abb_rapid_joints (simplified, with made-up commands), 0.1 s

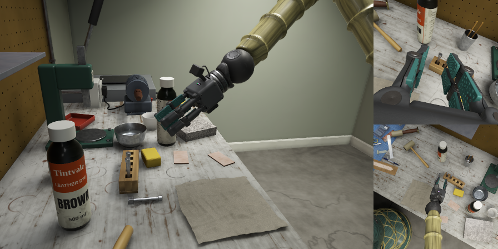R joints 153 35 29 130 32 13 106, 694 -64 186, 64 54 -55, 62 -79 -6, 36. Torso joints 492. Camera 497 531 432, 23 -90 -38, -97 -26 3
MoveAbsJ [153.4,35.1,29.3,129.7,31.8,12.8,106.3], v10, fine, tool0;
g_MoveTo 35.5;
Set_torso [491.8];

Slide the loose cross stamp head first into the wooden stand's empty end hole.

MoveAbsJ [152.5,26.4,31.0,129.3,45.3,19.4,103.8], v400, fine, tool0;
